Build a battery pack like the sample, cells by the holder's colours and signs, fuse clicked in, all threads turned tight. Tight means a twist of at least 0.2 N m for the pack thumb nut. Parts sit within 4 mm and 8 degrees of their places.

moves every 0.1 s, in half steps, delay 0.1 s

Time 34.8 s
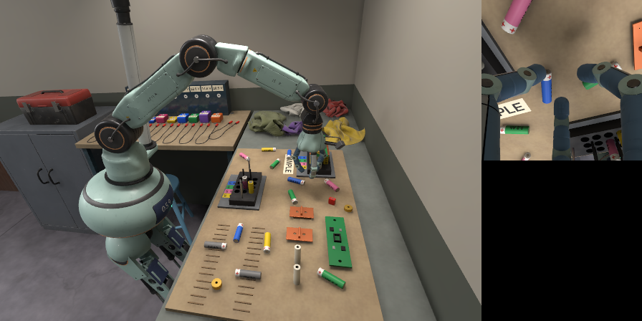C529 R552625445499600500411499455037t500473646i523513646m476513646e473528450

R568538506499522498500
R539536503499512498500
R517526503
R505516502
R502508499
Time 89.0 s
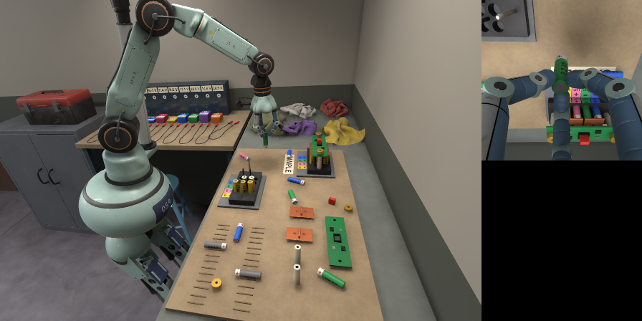C529 R513602483501600501567499575013t500484646i512507645m487507646e439496463

R416494408499514503500
R421514412498514501500
R434544426498514501500
R452564444499512503500
R473564469499508503500
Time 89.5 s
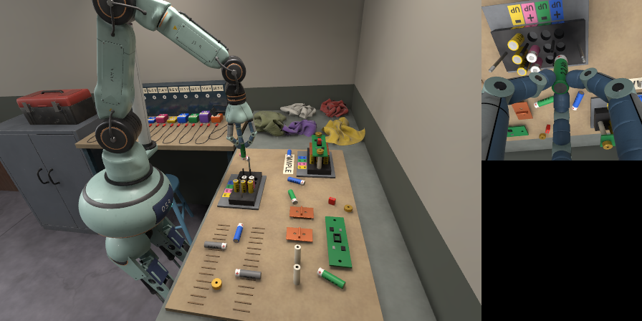C529 R492603459501600500576499565013t500484646i512507646m487507646e421488455

R489550487498504501500
R496532497
R500516500
R500506500
hold
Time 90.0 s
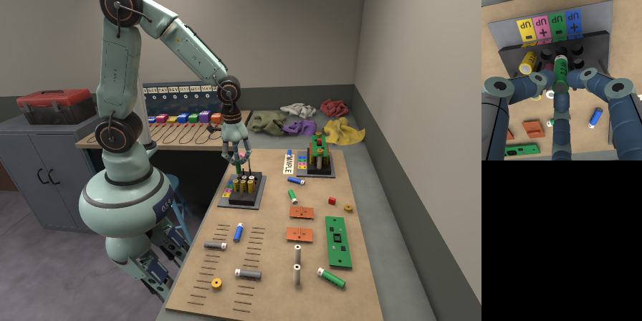C529 R488615455500600500578500562013t500484646i512507646m487507646e427490454

R500500500
hold
R500504500
R501516502
R502528504498500501500
R501530502
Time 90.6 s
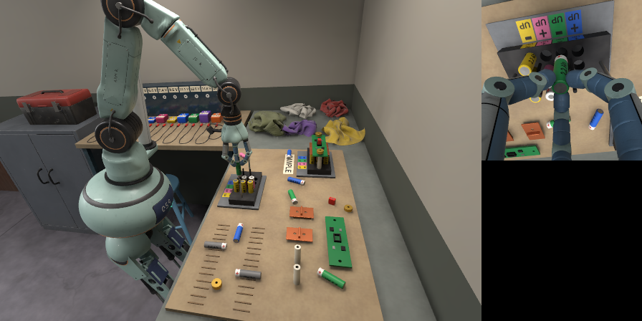C529 R488616455500600500578500562013t500484646i512507646m487507646e428490454

R500526500
R500518500
R500514500
R500512500
R500512500
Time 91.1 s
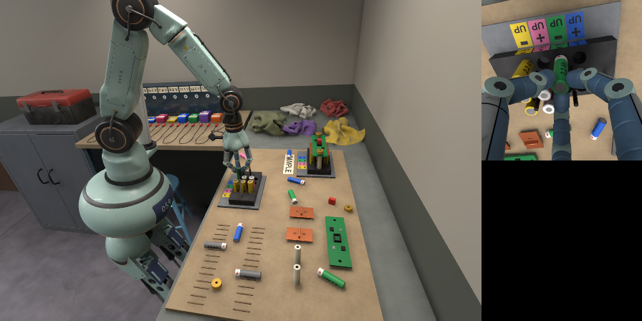C529 R488623455500600499578501562013t500484646i512507646m487507646e433492454

hold
hold
R500502500
R500510500i490493494m511492493
R500518500t500510495
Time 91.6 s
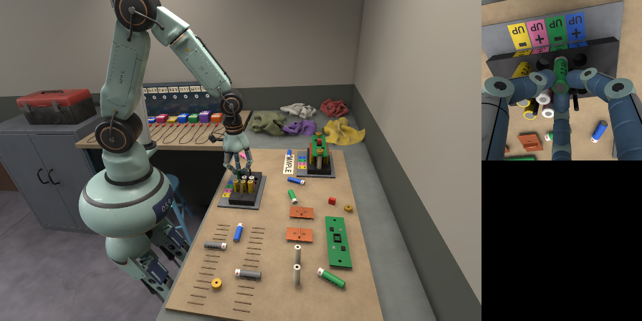C529 R488625455500600499578501562013t500484646i512507646m487507646e434493454

R500516500
R500508500t500507497i492495496m509494496
Rt500502499i497498499m503498499
Rt500499500i501501500m499501500
R500500500t500497500i503502500m497501500
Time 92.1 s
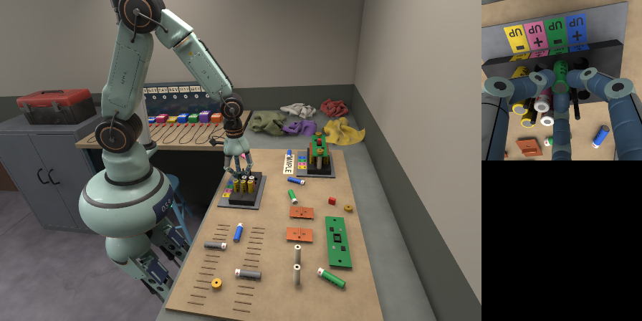C529 R488628455500600499578501562014t500484646i512507646m487507646e437494454

Rt500496500i504502500m496502500
hold
Ri503502500
Rt500499500i503502500m498501500
R500498500t500499500m499501500
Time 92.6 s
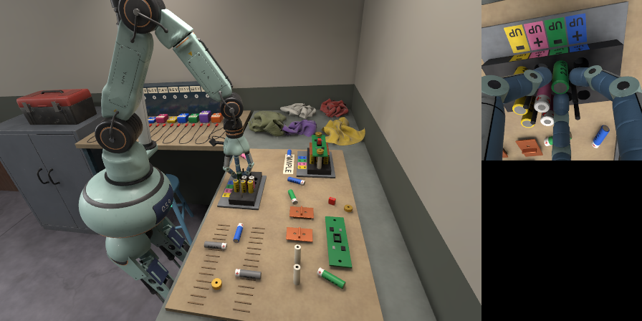C529 R488628455500600499578501562023t500479646i517509646m483509646e437494454

R500488500m499501500
R501472502500498500500t500498500i502501500m498502500
R500450509500486500500
R503434523500470500500
R509440563500448500500
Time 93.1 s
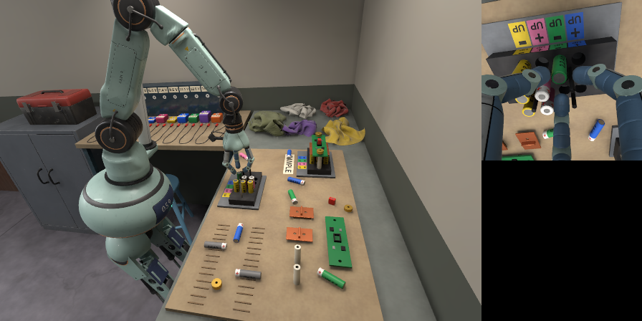C529 R488621456500600499575501566028t500478646i519511646m481511646e432492454

R516456599501430502500
R520484622501420502500
R521510628502416499500
R520534626502416499500
R519550620502418499500
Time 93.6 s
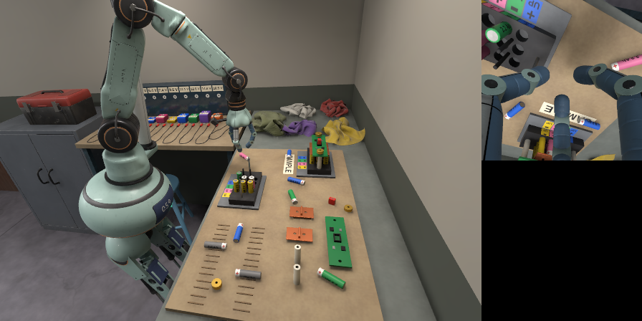C529 R492613482500600499521501598029t500477646i520511646m480512646e431492462

R516568604503422501500
R514580582503428501500
R509572549502448499500
R504558521502468499500
R500538504502486499500
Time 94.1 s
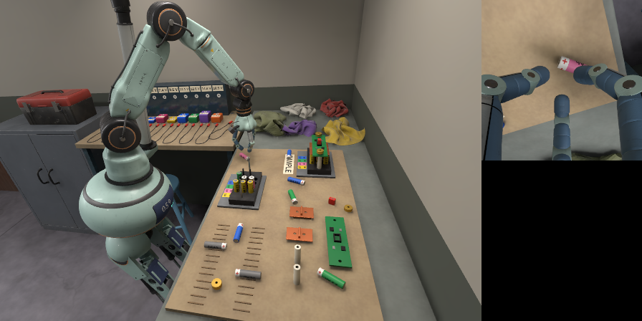C529 R496630507500600500456500590029t500477646i520511646m480512646e446503476

R500522500
R500510500
hold
hold
hold
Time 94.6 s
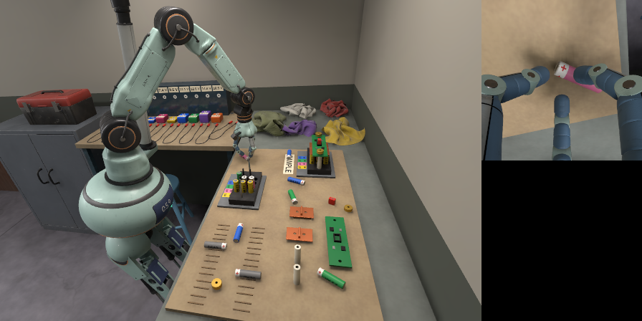C529 R496636508500600500450500587029t500477646i520511646m480512646e449505478

R501524493500494500500
R501544488500488500500t500504500i497498500m503498500
R502536490
R500514496t500504500i497498500m503498500
Rt500501500i499500500
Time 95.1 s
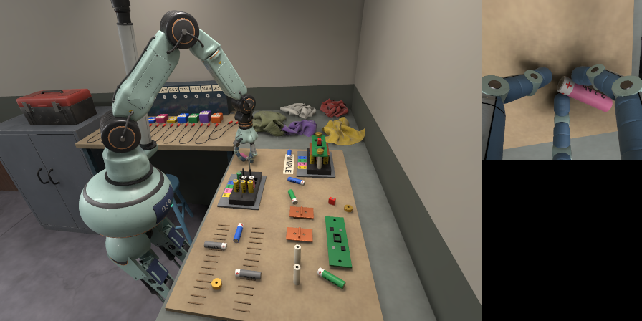C529 R497642506500600500446499584024t500480646i518510646m482510646e453509479

Rt500502499i498499499m502499499
Rt500502500i498499500m502499500
R501498502i498499499m502499499
R496482506
R492464511499498498500i498499499m502499499
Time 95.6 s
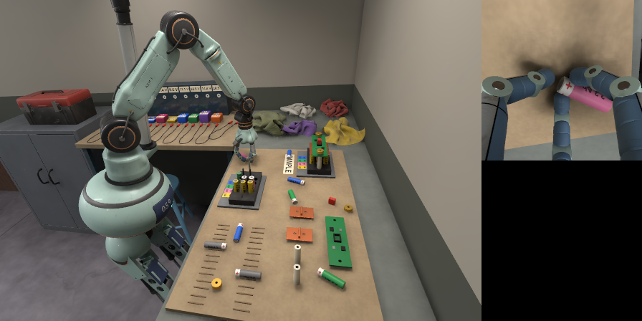C529 R496642506500600500446500584020t500483646i516509646m484509646e453509479

R488460517496498496500t500501500
R484466521488500495500
R481476529475500486500
R477482534464500478500
R476488537461500475500
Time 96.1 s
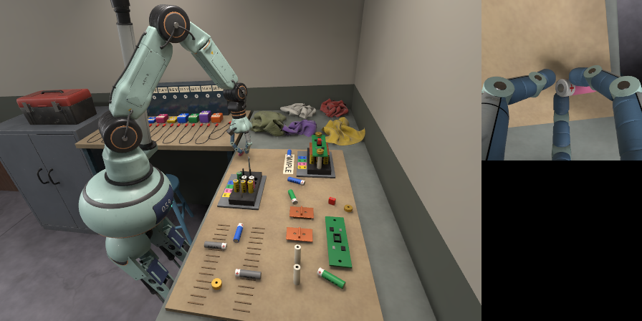C529 R493633511508599487446516583018t500484646i516508646m484509646e445504482

R478492536466502477500i498500500
R478498536480502487500m502500500
R478502536
R487504522
R496502506500500500500
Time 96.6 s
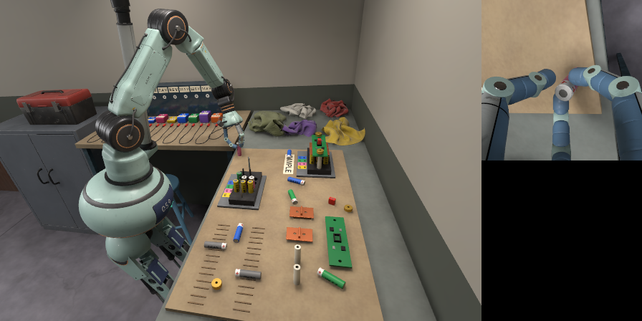C529 R487631521521592467450539577018t500484646i516508646m484508646e440507496

Rt500499501i499501501m501500501
hold
Rm502501501
Rt500493500i505505500m496504500
R500500500i506505500m495505500
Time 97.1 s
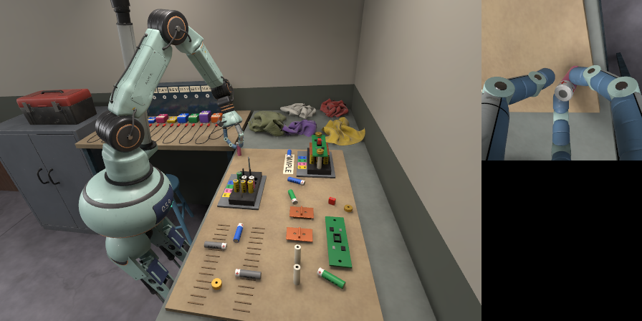C529 R487631521521592467450539577019t500483647i516508647m484508647e440507496

R500496500504500503500i506505499m494505499
R499492498521500514500i502501500m497502500
R500490496537500524500t500502500i498498500m501499500
R504492496543500528500
R505494497541500524500t500506500i495496500m506496500
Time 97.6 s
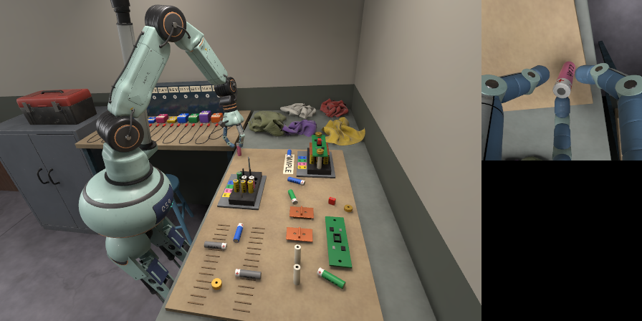C529 R486630520507599488446513583029t500478647i520511647m480512647e441503486

R504496500525500514500t500506500i495497500
R502498499509500504500t500506500i495497500m505497500
Rt500504500i495498500m505497500
Rt500504498i496498498m505497498
Rt500507497i492495496m508495496
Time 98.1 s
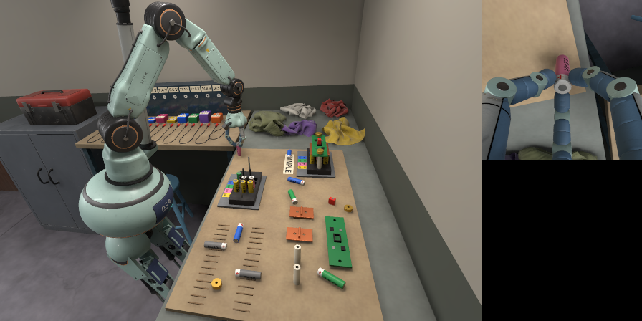C529 R487630521500600500446500584016t500485647i514508647m486508647e442502482

Rt500509496i489494494m511494494
hold
R500498500t500508496i489494494m510494494
R499486498500498500500
R500472491500496500500m511493494
R499458467500488500500i489493494
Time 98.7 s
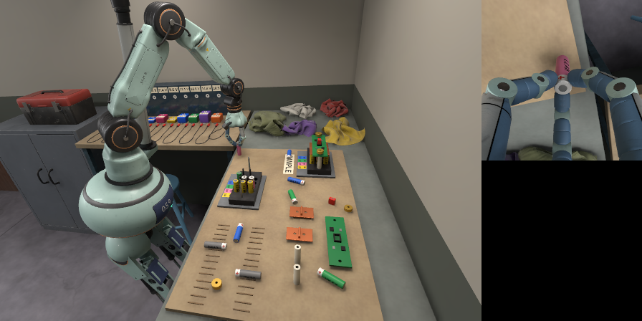C529 R487628520500600500445500583013t500487646i513508646m487508646e441500481

R500448437500478500500t500508496
R500446411500472500500
R498450394498470501500
R499458386498470501500
R500464384498470501500
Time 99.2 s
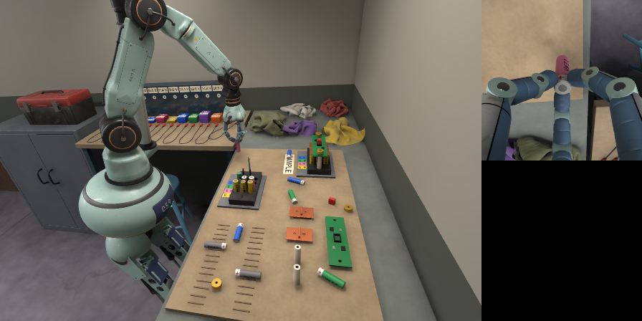C529 R487614499500600501428500569013t500486646i513507646m487508646e430491466

R499470382497468499500
R499476380497468499500
R500482379497468499500
R501490381498470501500
R500504388498472501500
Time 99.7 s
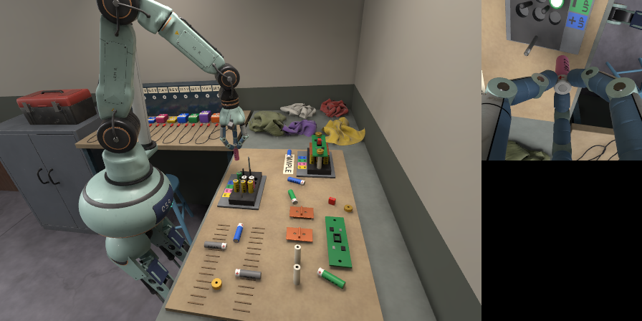C529 R486608470500600501412500547013t500486646i513507646m487508646e421488457

R500518406497476499500
R500530437496482500500
R501536470496490500500
R502528490
R501516497
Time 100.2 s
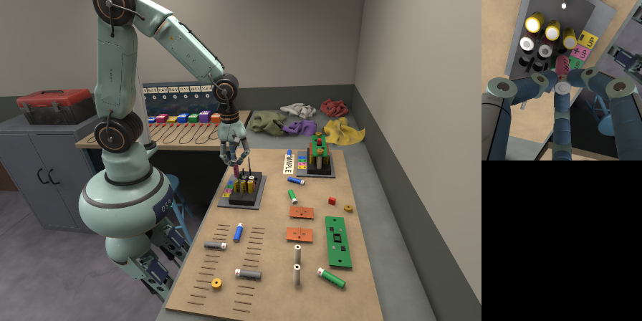C529 R486613449500600500404500530013t500486646i513507646m487508646e424489452

R500508500500500500500
hold
hold
R500502500
R501514502
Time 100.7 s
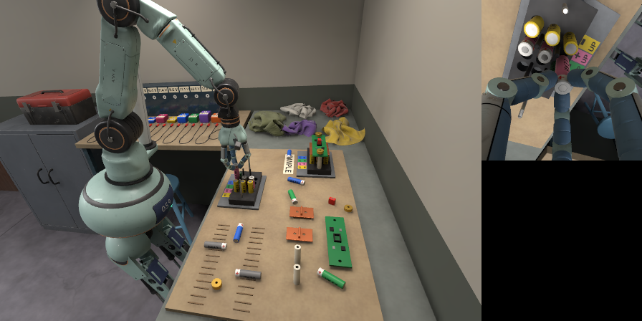C529 R487615449500600500404500529013t500486646i513507646m487508646e426489452

R501528502498500501500
R501532502
R500526500
R500518500
R500512500
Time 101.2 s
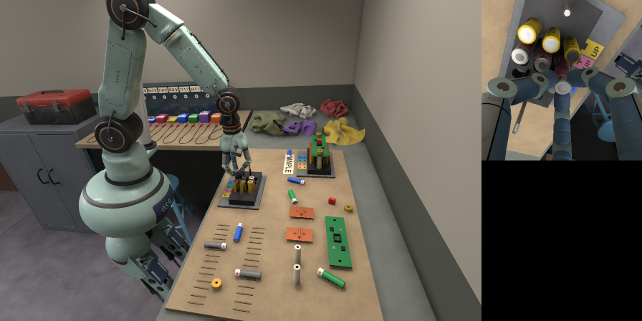C529 R487622449499600499404500529013t500486646i513507646m487508646e431491452

R500510500
R500508500
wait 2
R500500500
hold
Rt500506497i491495495m509495495
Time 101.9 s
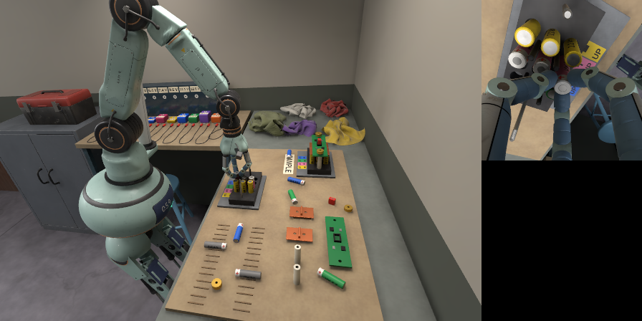C529 R487624449500600499404500529013t500486646i513507646m487508646e433492452

Rt500502499i497498499m503498499
Rt500499500i501501500m499501500
Rt500497500i503502500m497502500
Rt500495500i504503500m496503500
Rt500493500i505503500m495503500
Rt500495500i503502500m496502500
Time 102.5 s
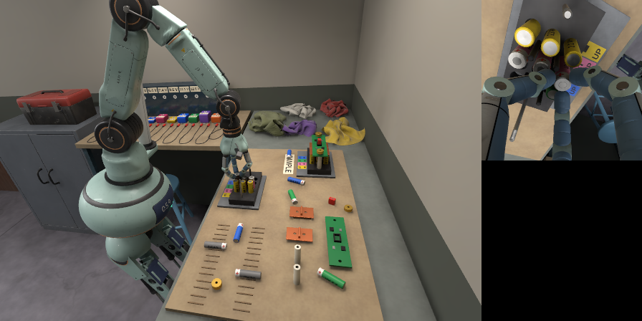C529 R487624449500600499404500529019t500483646i516509646m485509646e433492452

hold
R500498500t500498500i501501500m498500500
R502488499m499500500
R507476501
R535470503500506500500
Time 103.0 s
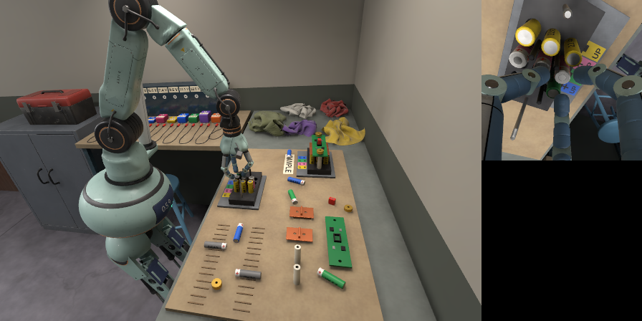C529 R487623449500600499404500529029t500477646i519511646m480511646e432492452

R568470506500510500500
R599480511500512500500
R618490513500514500500
R625502514502516499500
R623510513502516499500
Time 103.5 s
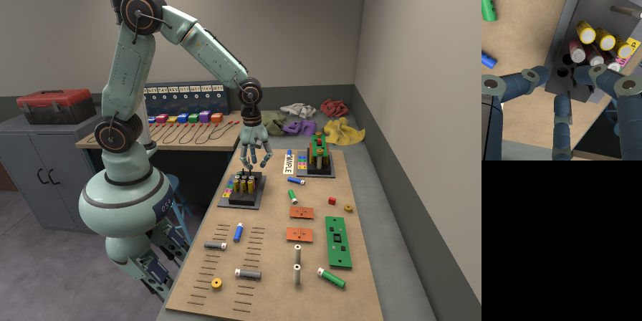C529 R507616451499600499407500538029t500477646i520512646m480511646e441497453

R623522513502516499500
R618534513501516497500
R601550510501516497500
R581562506501514497500
R549560505499510498500
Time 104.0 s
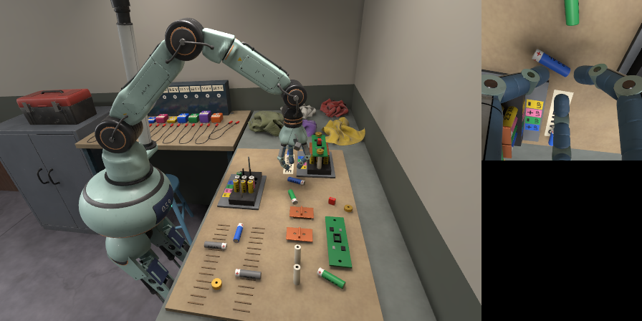C529 R541626455499600500415499553029t500477646i520512646m480511646e468520454

R521550501499506498500
R504532500
R500520500
hold
hold
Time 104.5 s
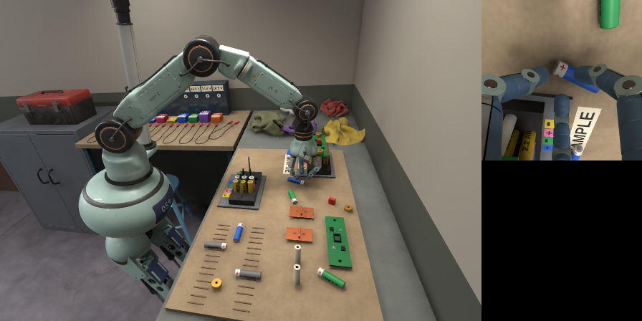C529 R545635455500600500417500556029t500477646i520512646m480511646e472526455

hold
R505524493
R510546488500498500500t500504500i496498500m504498500
R509538491
R504514498t500504500i496498500m504498500
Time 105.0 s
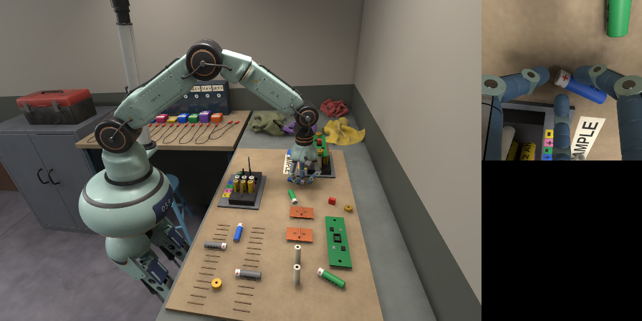C529 R546642454499600500416500555026t500479646i518511647m482510646e474530454

R500502500i498499499m502499499
Rt500502499i498498499m503499499
Ri497498499m503499499
R498498501
R493482504
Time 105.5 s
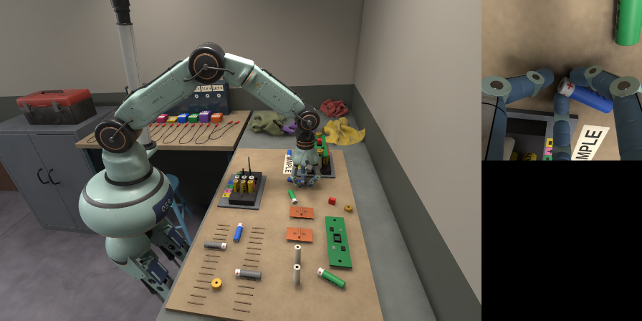C529 R547642453500600500416500555019t500482646i516509646m484509646e474530454

R488464508499500498500
R484460512497500495500
R478466513493500490500
R470474517484500477500
R466480521476500465500
